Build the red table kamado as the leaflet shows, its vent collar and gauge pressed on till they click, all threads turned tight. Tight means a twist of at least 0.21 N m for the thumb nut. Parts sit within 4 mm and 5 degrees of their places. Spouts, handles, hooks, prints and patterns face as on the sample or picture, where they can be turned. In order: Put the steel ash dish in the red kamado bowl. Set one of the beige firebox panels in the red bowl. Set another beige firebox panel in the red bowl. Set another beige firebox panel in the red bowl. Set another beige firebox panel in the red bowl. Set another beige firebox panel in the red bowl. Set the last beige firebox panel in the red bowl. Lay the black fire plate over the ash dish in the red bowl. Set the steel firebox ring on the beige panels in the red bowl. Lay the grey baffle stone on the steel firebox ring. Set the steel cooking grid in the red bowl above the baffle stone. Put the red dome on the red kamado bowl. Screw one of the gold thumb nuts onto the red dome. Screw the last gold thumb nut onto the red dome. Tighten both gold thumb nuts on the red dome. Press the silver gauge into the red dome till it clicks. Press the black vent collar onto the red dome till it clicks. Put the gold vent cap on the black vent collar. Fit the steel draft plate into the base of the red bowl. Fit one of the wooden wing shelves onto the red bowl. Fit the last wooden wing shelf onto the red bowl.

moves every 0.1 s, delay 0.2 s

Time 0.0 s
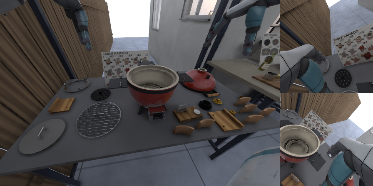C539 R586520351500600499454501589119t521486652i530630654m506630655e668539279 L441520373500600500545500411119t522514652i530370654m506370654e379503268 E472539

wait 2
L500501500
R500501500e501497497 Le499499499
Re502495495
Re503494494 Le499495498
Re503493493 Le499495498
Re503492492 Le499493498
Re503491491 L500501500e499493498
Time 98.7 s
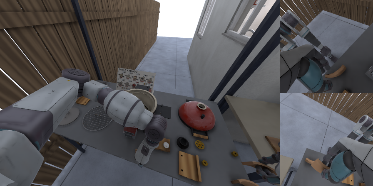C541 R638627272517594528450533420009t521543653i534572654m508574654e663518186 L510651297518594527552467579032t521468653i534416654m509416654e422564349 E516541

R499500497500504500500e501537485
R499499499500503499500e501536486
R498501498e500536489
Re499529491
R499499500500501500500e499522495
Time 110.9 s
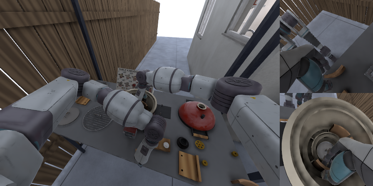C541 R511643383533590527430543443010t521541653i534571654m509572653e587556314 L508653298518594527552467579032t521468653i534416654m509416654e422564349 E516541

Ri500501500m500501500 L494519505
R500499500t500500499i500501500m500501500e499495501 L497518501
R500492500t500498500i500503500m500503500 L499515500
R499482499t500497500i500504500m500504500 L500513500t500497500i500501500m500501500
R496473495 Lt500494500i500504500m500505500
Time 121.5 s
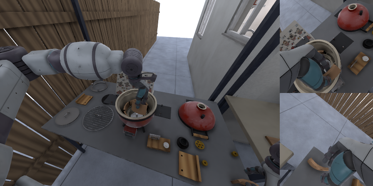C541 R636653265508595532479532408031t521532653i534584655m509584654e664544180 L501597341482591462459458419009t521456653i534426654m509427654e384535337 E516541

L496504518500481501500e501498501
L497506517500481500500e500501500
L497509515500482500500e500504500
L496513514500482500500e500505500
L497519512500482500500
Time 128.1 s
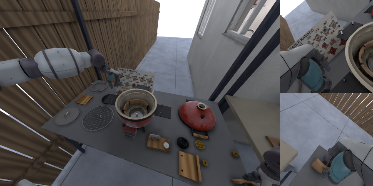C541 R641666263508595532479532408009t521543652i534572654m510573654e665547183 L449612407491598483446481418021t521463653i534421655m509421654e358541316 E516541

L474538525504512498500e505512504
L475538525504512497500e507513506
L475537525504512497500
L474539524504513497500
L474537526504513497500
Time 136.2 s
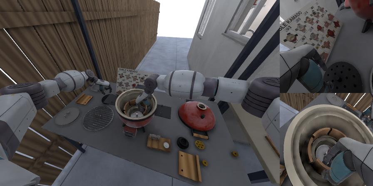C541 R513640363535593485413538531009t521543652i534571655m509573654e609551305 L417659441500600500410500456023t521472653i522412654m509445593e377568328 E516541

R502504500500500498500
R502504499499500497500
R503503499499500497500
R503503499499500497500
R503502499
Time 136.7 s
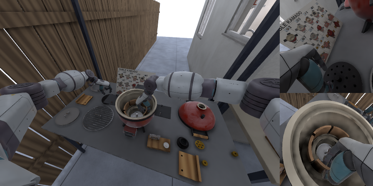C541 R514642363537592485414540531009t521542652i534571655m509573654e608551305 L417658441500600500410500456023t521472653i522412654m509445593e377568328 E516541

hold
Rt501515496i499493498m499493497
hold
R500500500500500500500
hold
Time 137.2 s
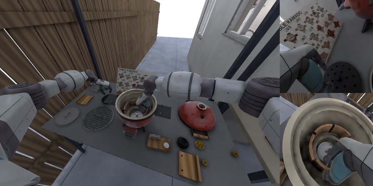C541 R515643363539591484415542531010t521541653i534571655m509572653e607551306 L417659441500600500410500456023t521472653i522412654m509445593e377569328 E516541

hold
hold
R501501500t501513496i499494498m499494497 L502505497
R502502500t500505499i500498499m500498499 L503511493500501500500
Rt500499500i500501500m501500500 L504516491
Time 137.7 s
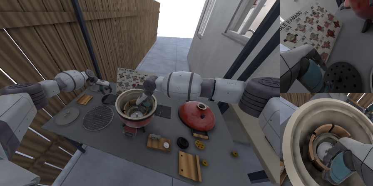C541 R515643363539591484415542531010t521541653i534571655m509572653e607551306 L417659441500600500410500456023t521472653i522412654m509445593e377569328 E516541

R501501500m500501500 L504518491500501500500
Ri500501500m500501500 L504519494
R500499500t500500499i500501500m500502500 L502517498
R499492500t500499499i500503500m500503500 L500516499
R498484500t500496500i500505500m500505500 L500513499t500499500i500501500
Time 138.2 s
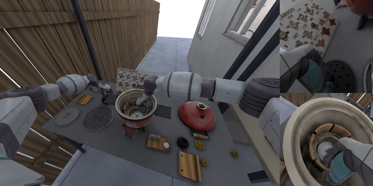C541 R515643363539591484415542531014t521539653i534572655m509573653e607551305 L419667437500600500409500458023t521472653i522412654m509445593e376572326 E516541

R494473502m500503500 L500507500t500496500i500504500
R492466504t500498500i500503500e496481504
R498460511501503503500t500501500i500503500m500501501e503480500 Lt500496500i500504500
R509458519502507506500e513483493 Lt500497500i500504500
R520459524503509508500e520487488 Lt500497500i501504500
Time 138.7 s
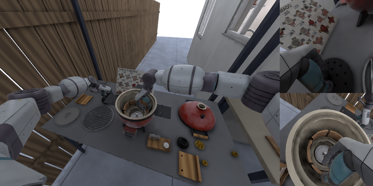C541 R513630364539591484415542532022t521535653i534578655m509578653e607546306 L419672436500600500409500458018t521469653i523415655m509445593e379575327 E516541

R525460525504510509500m500501500e524489485 Lt500497500i501504500
R527463525505511509500e524492484 Lt500497500i501504500
R527464526505511508500e522492484 Lt500497500i500504500
R528466529506511508500e520493485 Lt500496500i500504500
R530470530506511508500e518496487 Lt500496500i500504500
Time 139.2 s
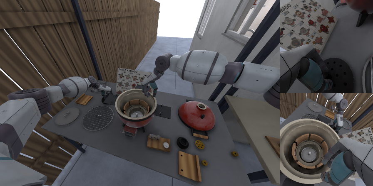C541 R524609377522597486417526549022t521537653i534580655m509579654e617539300 L419672437500600500409500458011t522465653i524421655m509445593e378576327 E516541

R532475531506510508500e517499487 Lt499496500i500504500
R533479533507510508500e514501488 Lt500496500i500499500
R531485531507510506500 Lt500493498i501508498m500500498
R528488528506509505500 Lt502485495i503516494m500501496
R520493521504506504500 Lt502478492i504523491
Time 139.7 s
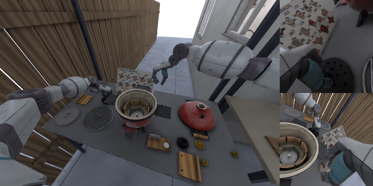C541 R540595394505600494426508567022t521537653i534580655m509579654e626537293 L419672437500600500409500458006t522461653i524423655m509445593e378576327 E516541

R513495514503504502500 Li504522492m500500496
R507498507502502501500 Lm500500496
Lm500500496
R500500499 Lm500500496
hold
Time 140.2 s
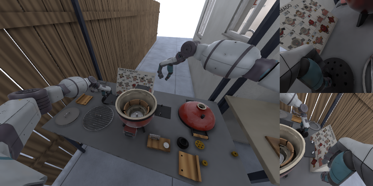C541 R548592403500600500432500573022t521537653i534580655m509579654e629539290 L419672437500600500409500458003t522459653i524426654m509446587e379576327 E516541

Lm500500496
hold
Rt500499501i499502501m500499500 Lm500500496
Rt500488503i498515503m499492495
Rt500471503i495532503m498478472 Lm500499498
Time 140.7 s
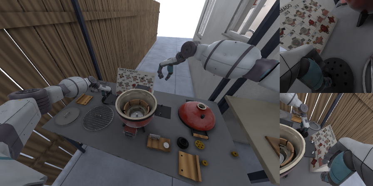C541 R548592403500600500432500573022t521537653i534580655m509579654e629539290 L419672437500600500409500457003t522459653i524426654m509446581e379576327 E516541

Rt501458499i492540498m499476453
Rt501462496i493533495m501487451
Ri493518495m501496472
Rm501499489
Ri497502499m500500495
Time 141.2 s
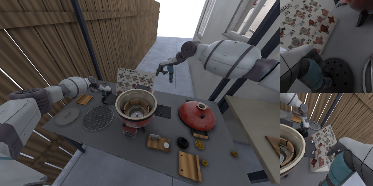C541 R548592403500600500432500573078t522491653i526626654m508554601e629539290 L419672437500600500409500457004t522459653i524426654m509445579e379576327 E516541

Rm500501496
hold
Rt500508501i500497501 L500495500
Rt500511501i500493502 L500487500
Rt500513501i500490502 L502475499500501500500e489484498
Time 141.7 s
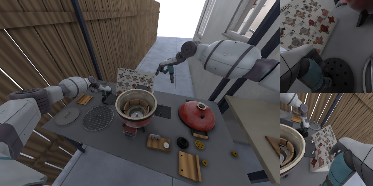C541 R548592403500600500432500573085t522486652i522630653m508554593e629539290 L419672437500600500409500458004t522459653i524426654m509445579e379576327 E516541

Rt500511500i500490501 L504461497500503500500e485477497
Rt500511500i500491500e500497500 L507449493500506500500t504479493m500499500e484476495
Rt499511500i499491500 L511445490500508499500e485476496
Rt499511500i499490500 L513445489500510499500e488477496
Rt500511500i500490500 L514448488499511500500e491480498
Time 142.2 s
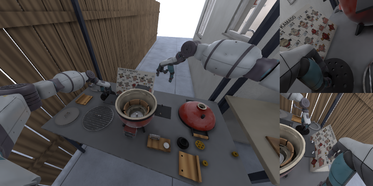C541 R548591403500600500432500573058t522506653i522614655m508554593e629539290 L421655434500600500407500463004t521459653i525426655m509444579e373568325 E516541

Rt500511500i500490500 L515448489499511500500e493480499
Rt500509500i500490500 L515448488499511500500e494481499
Rt500509500i500490500 L518448486500511500500e495482499
Rt500508500i501489500 L521450482500512500500e496483499
Rt500508500i501489500 L525455479499512499500e498485500
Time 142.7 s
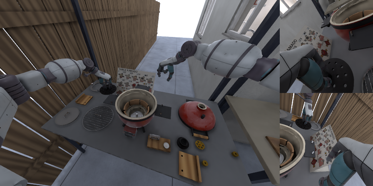C541 R548591402500600500432500573034t521522653i521598655m508554593e629538289 L429628428499600501401500483004t521459653i525426655m509444579e367556323 E516541

Rt500499500i500497500 L530462475499513499500e499489501
Rt501508498i501490498m500500498 L535469473499513500500e500491501
Rt500501500i500496500m500501500 L538475470499513500500t505478493e501493502
Rt500503500m500500501 L540481468499512499500e502496503
Rt500503500i500496500m500500501 L541488466499512499500e503498503
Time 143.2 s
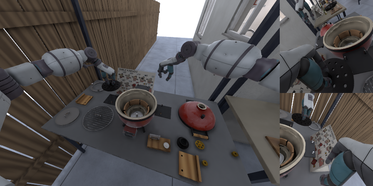C541 R548592403500600500432500573018t522531652i523585654m508554592e629538290 L444609415499600501400499506004t521459653i525426655m509444579e365549322 E516541

Rt501514497i502485496m500500496 L541493466499511500500e505500504
Rt500499500i500500499m500501500 L541496466499511500500e507501506
Rt499496501i499506501m500500501 L542499466499511499500e508502507
Rt499493502 L542500466499511499500e509502508
L541500467500511499500e511502509
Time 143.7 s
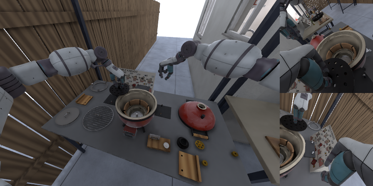C541 R548592403500600500432500573010t522536652i524578653m509555591e629538290 L465606396499600501404499527004t522459653i525425655m509444579e367548324 E516541

L540502466500511500500e514504511
L540506466499510500500e516506512
L539511467499510499500e518508513
L533519472500509499500e516509511
L525529479500507500500e514512509
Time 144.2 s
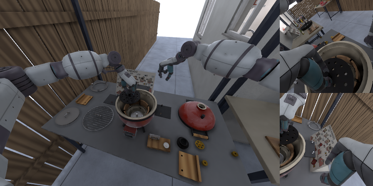C541 R548592403500600500432500573017t521532653i523584655m509554593e629538290 L487609378500600501411499546004t522459653i525425655m509444579e374551329 E516541

L515536487499504500500e511516505
L506539494499502499500e507517502
L500539499e504515499
L499539499e504516499
L500530499501500500500e504513500
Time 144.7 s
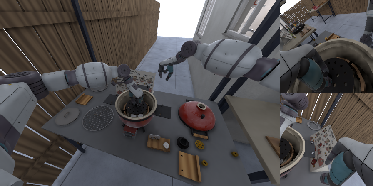C541 R548591403500600500432500573017t521532653i523584655m509554593e629538290 L496628370500600500416500554004t522459653i525425655m509444579e380558333 E516541

L500523499e503510500
L500511500e501505500
L500501500
hold
L500496499
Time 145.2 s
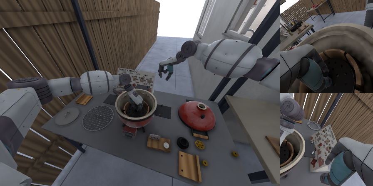C541 R548591402500600500432500573017t521532653i523584655m509554593e629538290 L496642370500600501416500554004t523459653i525425655m509444579e382564332 E516541

hold
hold
hold
L500499500
L500501501500499500500
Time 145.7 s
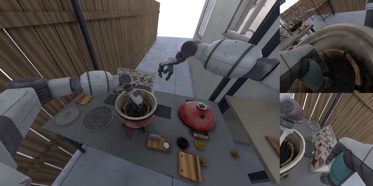C541 R548591402500600500432500573017t521532653i523584655m509554593e629538290 L496642370500600501416500554004t523459653i525425655m509444579e382564332 E516541

L501502501500498500500
L501502501
L500502500
L500502499
L500502499
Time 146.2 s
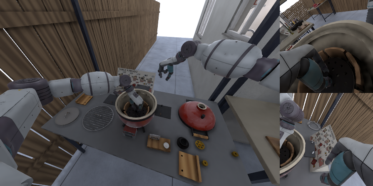C541 R548591402500600500432500573017t521532653i523584655m509554593e629538290 L497644370500600501415500552004t523459653i525425655m509444579e382565332 E516541

L500502500
L500502500
L500502500
L500502499
L500502499
